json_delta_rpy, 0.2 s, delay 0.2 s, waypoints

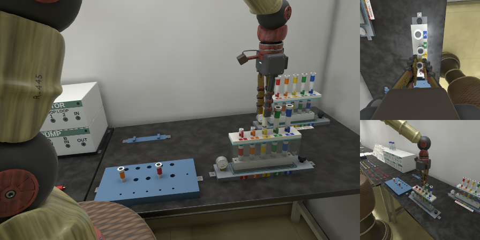R 297 -614 1034, 2 -1 -100, -96 29 -2, 14. Base. Camera -278 -142 1352, 86 -28 -43, -35 -93 -9

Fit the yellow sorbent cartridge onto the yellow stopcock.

{"arm": {"position": {"x": -0.4, "y": 1.2, "z": -6.9}, "rotation": {"roll": 0.4, "pitch": 1.1, "yaw": 0.1}, "grip": 0.05}, "base": {"forward": -0.4, "left": 0.2, "turn_left": 0.0}}
